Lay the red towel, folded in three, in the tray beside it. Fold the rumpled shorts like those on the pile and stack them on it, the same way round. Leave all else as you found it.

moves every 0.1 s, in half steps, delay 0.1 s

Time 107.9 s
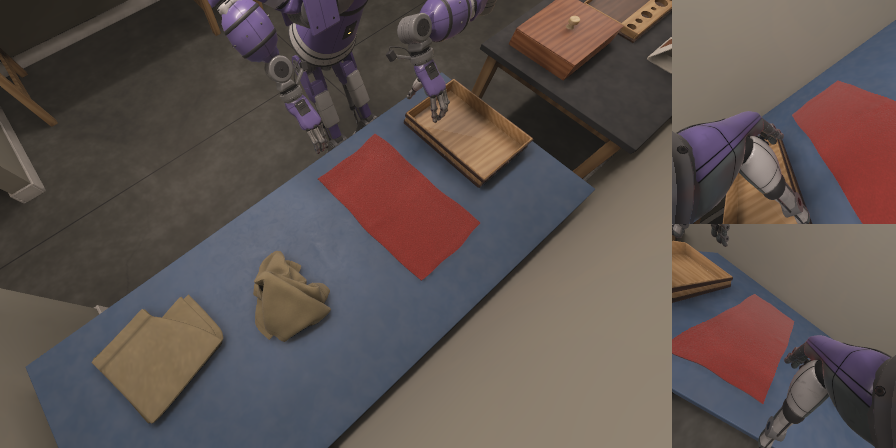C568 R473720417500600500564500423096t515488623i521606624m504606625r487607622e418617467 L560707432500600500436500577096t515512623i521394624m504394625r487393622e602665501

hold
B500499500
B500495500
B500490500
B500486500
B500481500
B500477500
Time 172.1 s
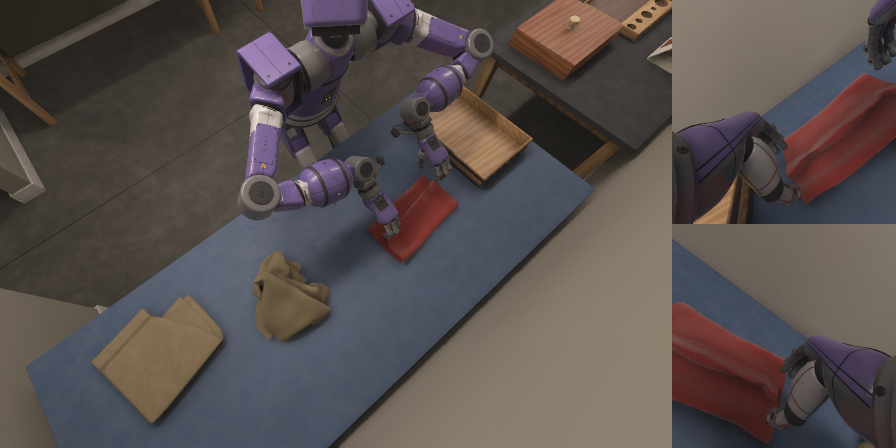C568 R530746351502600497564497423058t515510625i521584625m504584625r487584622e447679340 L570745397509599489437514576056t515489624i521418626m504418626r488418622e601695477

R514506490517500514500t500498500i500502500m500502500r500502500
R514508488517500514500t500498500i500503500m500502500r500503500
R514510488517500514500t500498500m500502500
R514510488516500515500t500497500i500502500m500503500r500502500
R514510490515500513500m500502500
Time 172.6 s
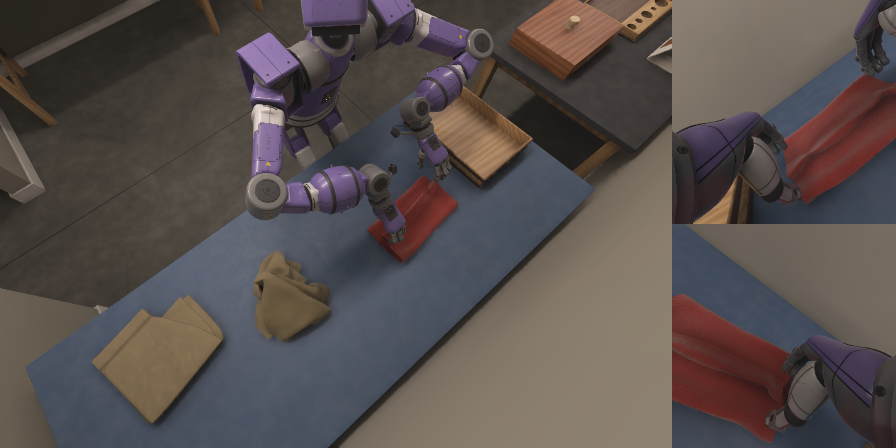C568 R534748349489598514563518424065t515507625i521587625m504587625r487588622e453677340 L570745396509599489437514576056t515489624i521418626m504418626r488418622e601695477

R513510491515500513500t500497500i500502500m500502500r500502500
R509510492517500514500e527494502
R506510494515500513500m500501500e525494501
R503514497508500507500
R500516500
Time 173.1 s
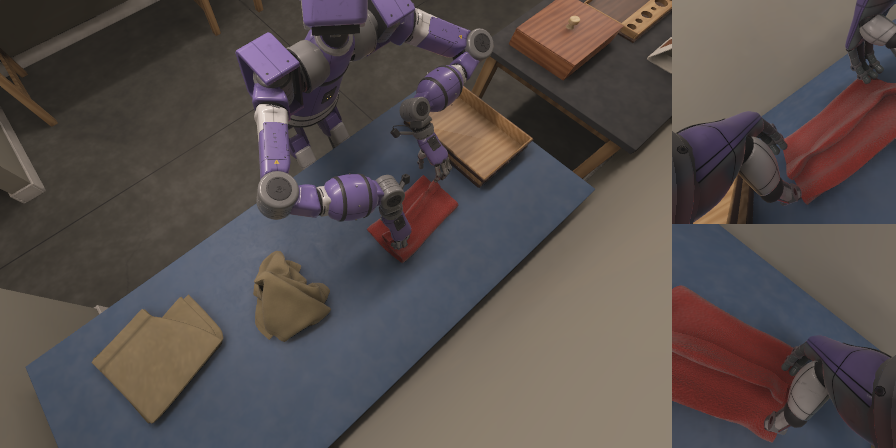C568 R535751347478594526560534428069t515504625i521589625m504589625r487589622e459677340 L570746397509599490437514576056t515489624i521418626m504418626r488417622e601695477

R500514500500500500500
R500518500
R500518500
R500514500
R499512502
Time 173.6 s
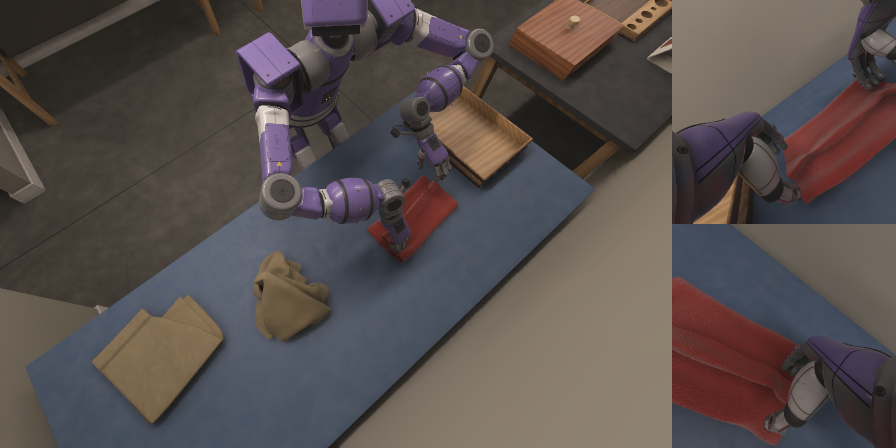C568 R535756347478594526560534428070t515504625i521589625m504589625r487589622e459679340 L570745396509599489437514576056t515489624i521418626m504418626r488417622e601695477

R499508502
R497504503
R494502506
R491502510
R490500512
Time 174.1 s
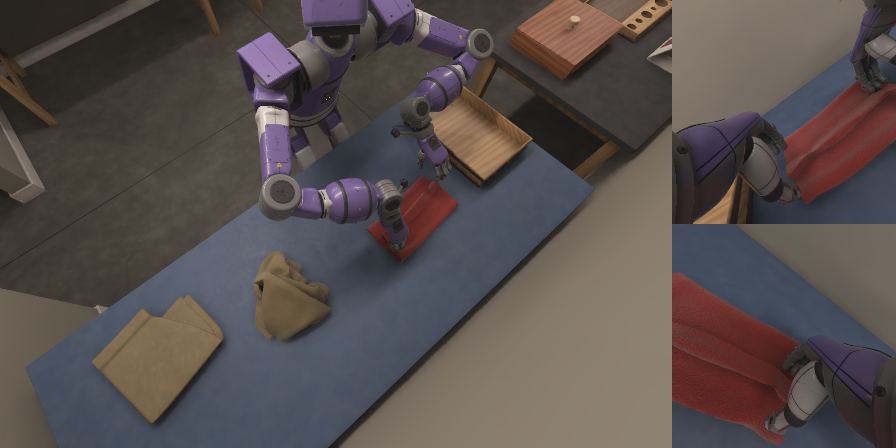C568 R535757349478594526560534428070t515504625i521589625m504589625r487589622e459680340 L570745396509599489437514576056t515489624i521418626m504418626r488417622e601695477

R490500512
R490500512
R491500510
R491496508
R493494508
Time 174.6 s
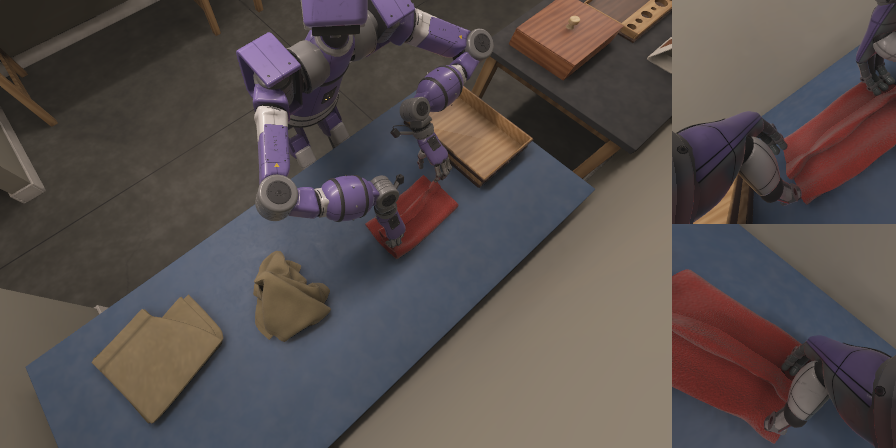C568 R532757352478594526560534428070t515504625i521589625m504589625r487589622e457680340 L570745397509599489437514576056t515489624i521418626m504418626r488417622e601695477

R493492508
R494490506
R494490506
R493490508
R493492508
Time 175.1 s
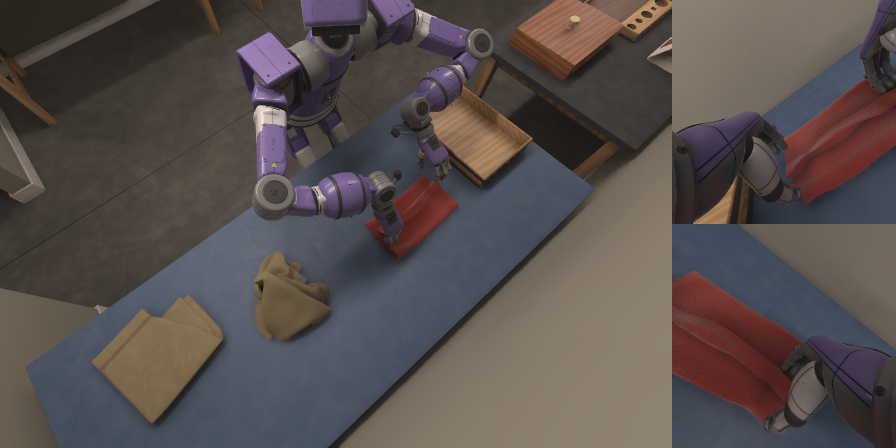C568 R530754354478594526560534428070t515504625i521589625m504589625r487589622e455679340 L570745397509599489437514576056t515489624i521418626m504418626r488417622e601695477

R493494508e498490499
R493496510
R491496510
R490498512
R493498508
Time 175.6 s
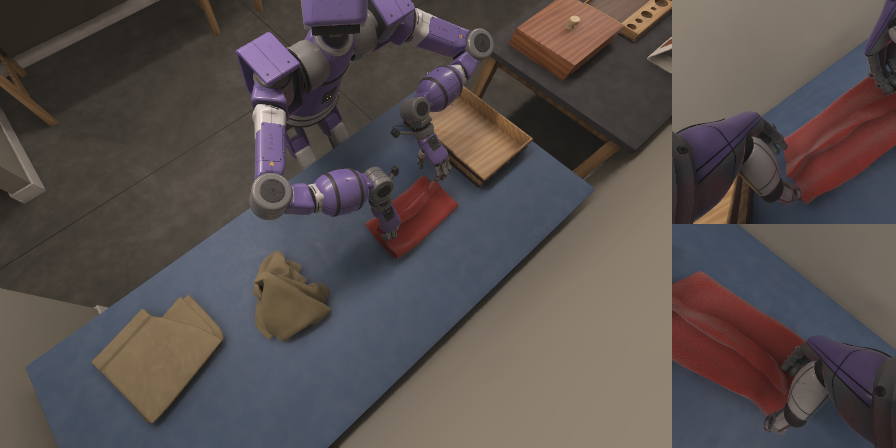C568 R528753357478594526560534428070t515504625i521589625m504589625r487589622e454678340 L570746397509599489437514576056t515489624i521418626m504418626r488417622e601695477

R496498505
R497498503
hold
hold
hold
R496502505 L502496501500504500500
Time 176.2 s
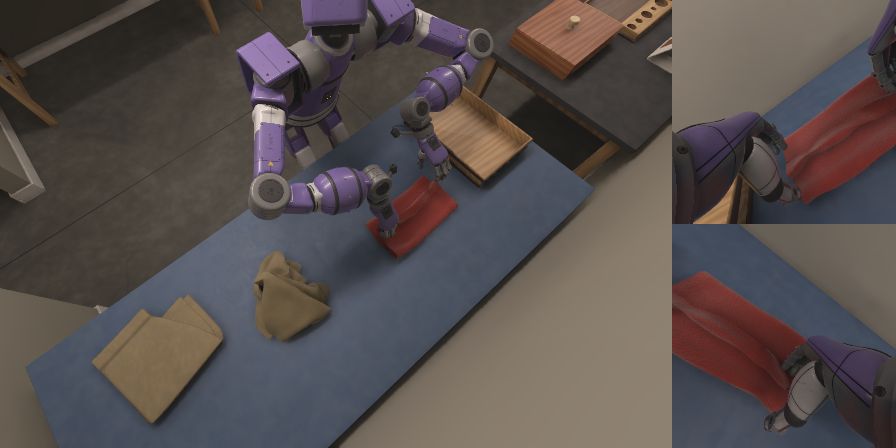C568 R527752358478594526560534428070t515504625i521589625m504589625r487589622e453677340 L570745397509599489437514576056t515489624i521418626m504418626r488417622e601695477

R493504510 L504492501500506500500
R486506519 L507488504499506502500
R482508524 L513486506500506500500
R479508527 L514482509500506500500
R482508526 L516482509500504500500
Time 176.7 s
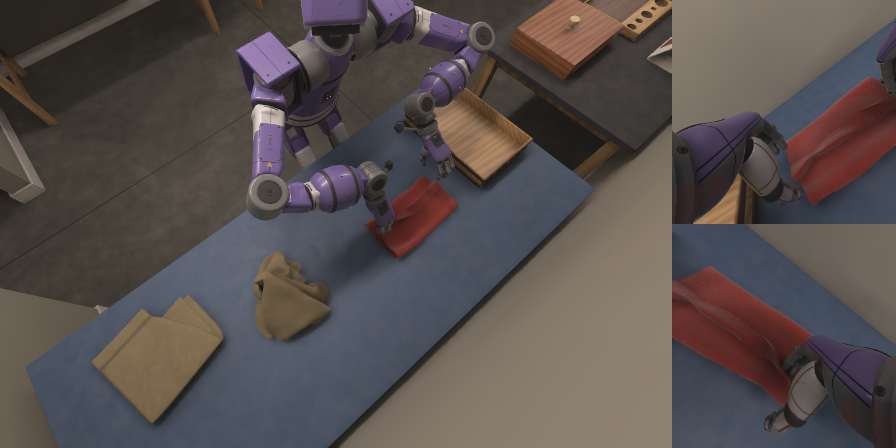C568 R524754362478594526560534428070t515504625i521589625m504589625r487589622e452679340 L572743397509599489441514579056t515489624i521418626m504418626r488417622e602692480

R487506521 L516484509500504500500
R491504516 L518486510500506500500
R499502510500496500500 L517488512502506501500
R508502509500492500500 L517488512501506503500
R514502510500492500500 L519490512501504503500
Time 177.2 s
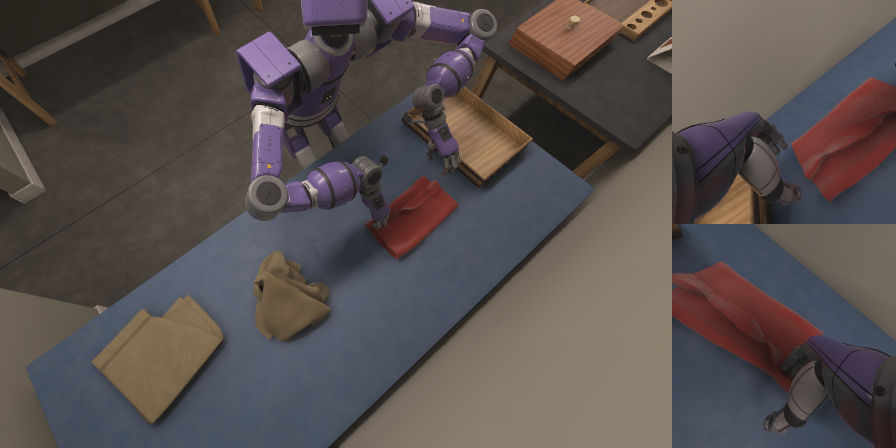C568 R522755367478594526562534429070t515504625i521589625m504589625r487589622e451680340 L577738400507599489445513583056t515489624i521418626m504418626r488417622e603686489

R519500512500492500500e525494499 L523492513504504501500
R523500513500490500500 L522494515504504501500
R524500516500490500500 L522494515501504503500
R528500519500490500500 L524492518501504503500
R528500519500492500500 L526494518502504501500
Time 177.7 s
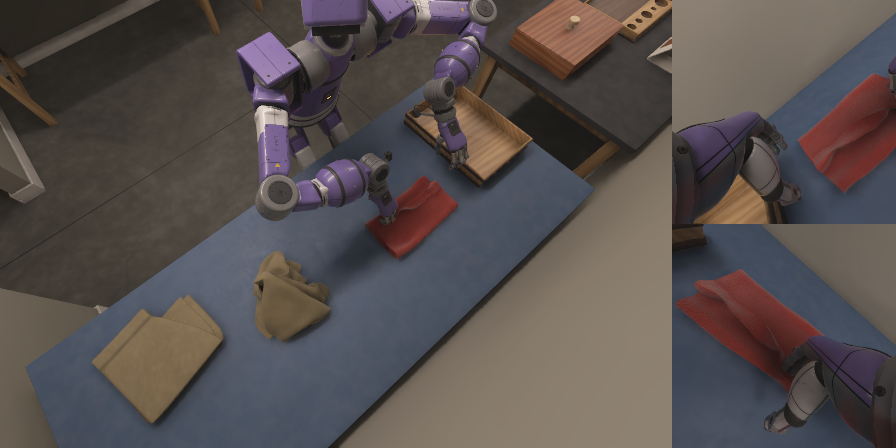C568 R528755371475594523568534435070t515504625i521589625m504589625r487589622e459680340 L583736405505599491448510585056t515489624i521418626m504418626r488417622e602682497

R528500519500492500500 L526496518502504501500
R527500521500492500500 L526496518502506501500
R527500521500494500500 L526496518503506503500
R527500521 L528496519503506503500
R527502521 L529496521504508501500
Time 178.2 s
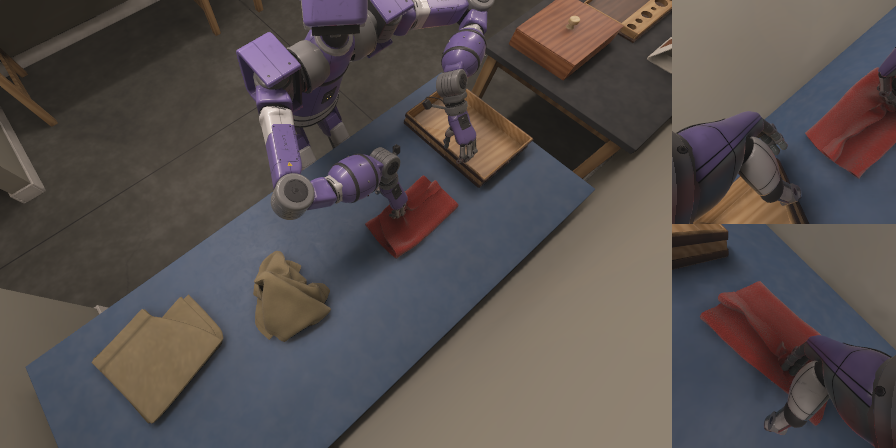C568 R536755376474594522572534439070t515504625i521589625m504589625r487589622e468682342 L590735410504600494453507588056t515489624i521418626m504418626r488417622e600678506

R528502523e537500509 L531496522504508501500
R530500526 L533498523502508501500
R532500527 L532498525502508501500
R532500527 L532498525503508503500
R532500527 L532498525503506503500
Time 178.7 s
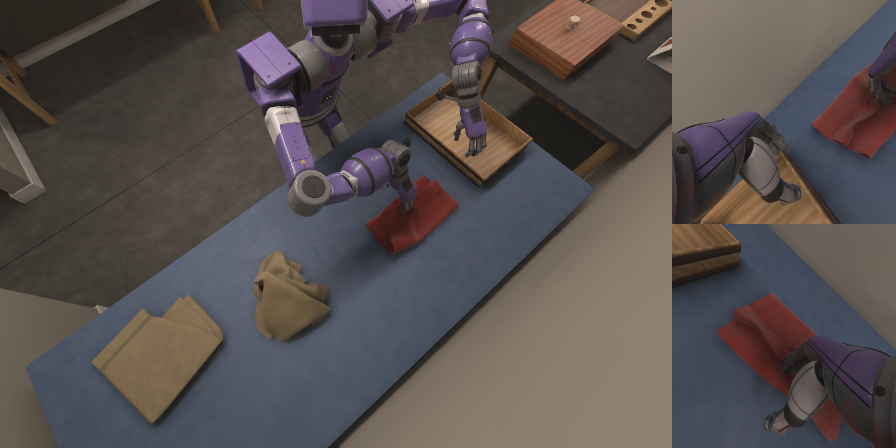C568 R543756382474594522571534439070t515504625i521589625m504589625r487589622e477682344 L598734415502600496459505591056t515489624i521418626m504418626r488417622e597675513

R532500527 L532498525504506501500
R530502526 L532498525504508501500
R528502523 L529500521504508501500
R526500523e531498516 L527500521504506501500
R525500522m501501500 L527500521
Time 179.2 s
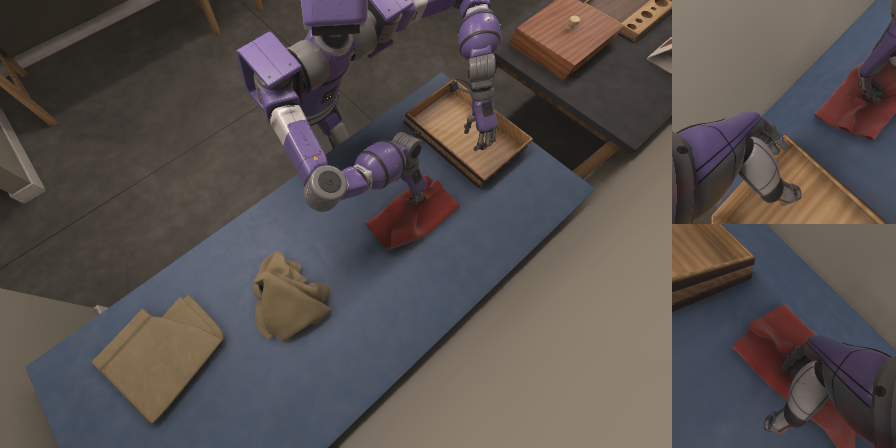C568 R552756389474594522571534439070t515504625i521589625m504589625r487589622e488684349 L607734422500600500466500594056t515489624i521418626m504418626r488417622e594672519

R523500520 L525500520
R523500520 L523500520
R521500519 L523500520
R519500520 L521500519
R519498520m499500500 L521500519
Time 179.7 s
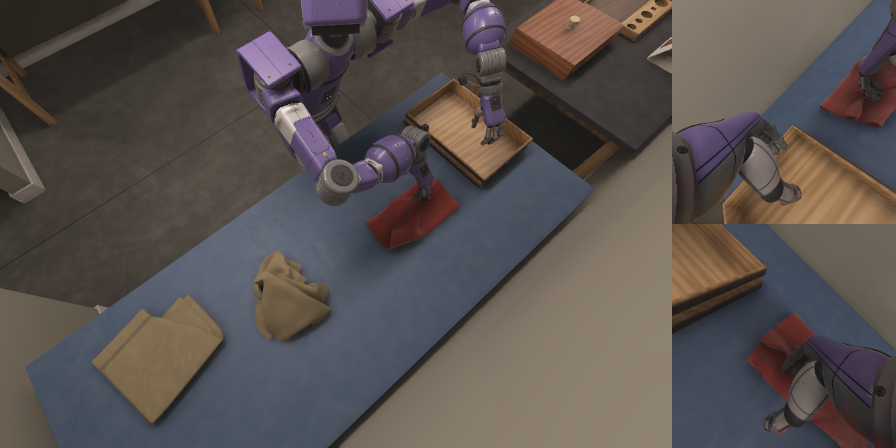C568 R558756395474594522571534439070t515504625i521589625m505590625r487589622e495685353 L614734428500600500466500594056t515489624i521418626m504418626r488417622e592670522

R521498521 L521500519
R520500523 L520500517
R518500522 L518500516
R520500525 L519500519
R519500527e525496520 L521500519
